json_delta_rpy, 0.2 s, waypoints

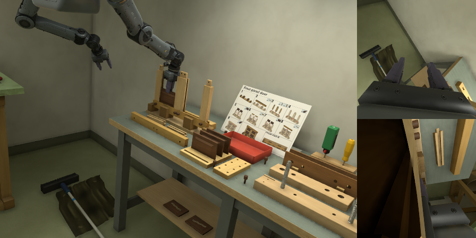R 611 -45 983, 1 16 -99, -100 0 -1, 8. L 454 395 1038, 57 23 -79, 68 -67 30, 58. Base. Camera -628 -1287 1452, 69 64 -34, 70 -70 12

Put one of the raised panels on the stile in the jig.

{"right": {"position": {"x": 0.0, "y": 0.0, "z": 0.5}, "grip": 0.24}, "left": {"position": {"x": -0.3, "y": -0.1, "z": -0.1}}, "base": {"forward": 0.1, "left": 0.0, "turn_left": 0.0}}
